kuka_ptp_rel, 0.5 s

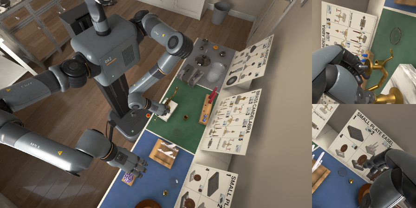R joints 74 111 -75 116 -79 45 -172, 503 -299 333, 0 0 -100, 97 26 0, 96, tips 17 -13 122, 29 106 123, 6 107 125, -18 107 121. L joints 108 13 -117 121 76 -96 126, 391 39 145, -6 63 -77, -99 -15 -5, 22, tips 17 -27 124, 25 -66 124, 6 -66 125, -13 -40 66. Torso joints 686. Base. Camera 626 -284 996, -30 33 -89, 74 67 0

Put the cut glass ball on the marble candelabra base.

R: PTP_REL {A1 0.12, A2 -0.17, A3 0.13, A4 0.05, A5 -0.25, A6 0.24, A7 0.36}
L: PTP_REL {A1 7.69, A2 2.80, A3 4.24, A4 1.11, A5 7.23, A6 0.43, A7 -3.20}
L: GRIP(60.2)
L: SET_thumb({thumb_x 0.0, thumb_y 12.5, thumb_z 0.1})
L: SET_index({index_x 0.9, index_y -11.9, index_z 0.1})
L: SET_middle({middle_x 0.0, middle_y -13.4, middle_z 0.0})
